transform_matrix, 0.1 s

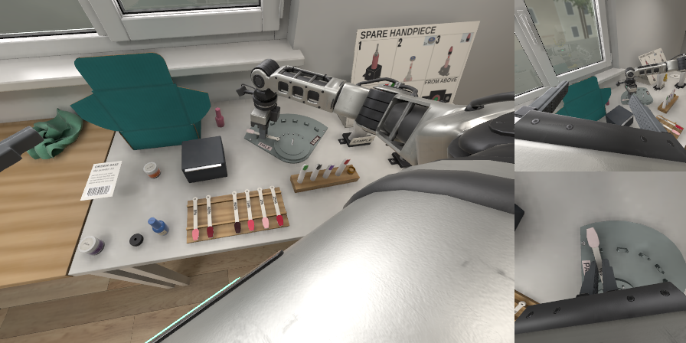R 500 -320 32, 0 0 -100, 59 -81 0, 9. L 423 129 380, 54 -84 -7, -79 -48 -38, 110. Base. Head -33 56. Camera 100 -38 525, 47 -30 -83, -54 -84 0
right matrix: 0.807 0.590 0.001 0.500 0.590 -0.807 0.000 -0.320 0.001 0.000 -1.000 0.032; gripper: 0.009
left matrix: -0.287 -0.788 0.544 0.423 -0.264 -0.481 -0.836 0.129 0.921 -0.384 -0.070 0.380; gripper: 0.110
base: 0.000 0.000 0.000
head: -0.568 0.978

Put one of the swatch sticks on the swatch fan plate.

right matrix: 0.807 0.591 0.000 0.500 0.591 -0.807 -0.001 -0.320 0.000 0.001 -1.000 0.027; gripper: 0.000
left matrix: -0.287 -0.788 0.545 0.423 -0.264 -0.481 -0.836 0.129 0.921 -0.384 -0.070 0.380
head: -0.567 0.977
